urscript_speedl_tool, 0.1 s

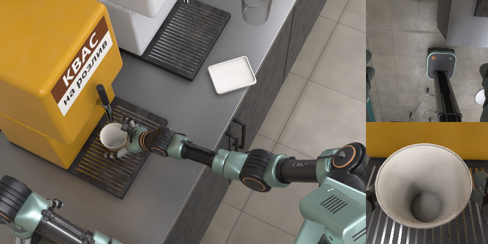R -343 1806 842, -73 60 34, 41 -3 91, 111, tips 0 -64 145, 12 63 147, -12 64 146. L -418 1345 396, 0 100 0, 47 0 88, 126, tips 0 75 145, 12 -74 147, -12 -74 147. Camera 1915, -6 89 44, 100 7 0

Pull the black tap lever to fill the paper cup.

speedl(in_tool([0.000, 0.000, 0.000, 0.01, 0.05, 0.10]), a=5) # right
rq_move(32) # right
set_thumb([0.000, 0.000, 0.000]) # right
set_index([0.000, 0.000, 0.000]) # right
set_middle([0.000, 0.000, 0.000]) # right
speedl(in_tool([0.000, 0.000, 0.000, 0.00, 0.00, 0.00]), a=5) # left
rq_move(0) # left
set_thumb([0.000, 0.000, 0.000]) # left
set_index([0.000, 0.000, 0.000]) # left
set_middle([0.000, 0.000, 0.000]) # left
